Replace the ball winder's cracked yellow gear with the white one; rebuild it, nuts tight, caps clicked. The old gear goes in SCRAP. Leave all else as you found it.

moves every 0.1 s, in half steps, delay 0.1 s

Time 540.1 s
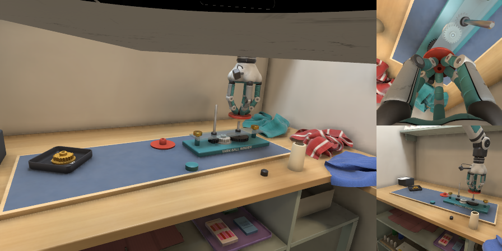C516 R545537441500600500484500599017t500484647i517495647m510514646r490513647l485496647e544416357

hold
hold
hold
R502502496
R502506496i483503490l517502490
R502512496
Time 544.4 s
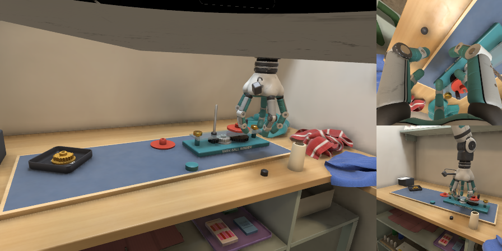C516 R551542407500600501483499599067t500459646i540487647m524534646r476534646l461487647e547398347

R515524425
R511516449
R506508472500500500500
hold
hold
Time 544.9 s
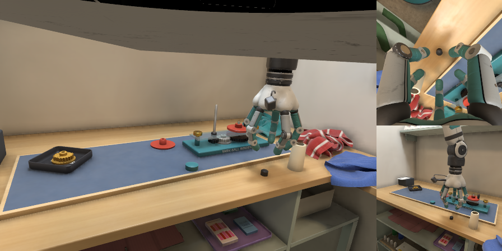C516 R554547393500600500484500599067t500459646i540487647m524534646r476534646l461487647e550395344

R500498498
hold
R500502498t500502500i498500500m499499500r501499500l502501500
R502516498t500505500i495502500m497496500r503496500l505502500
R502536500t500508500i492503500m495493500r505493500l508503500
R502564500t500510500i490503500m494491500r506491500l510503500
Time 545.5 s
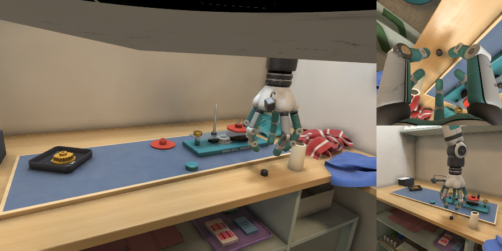C516 R554549393500600500484500599064t500461646i538488647m523533646r477533646l462488647e550396345

R500580500t500511500i489503500m494491500r507491500l511503500
R500568498t500511500i489503500m493490500r507490500l511504500
R500542498t500511500i489504500m493490500r507490500l511504500
R502518498t500511500i489504500m493490500r507490500l511504500
Rt500511500i488504500m493490500r507490500l512504500
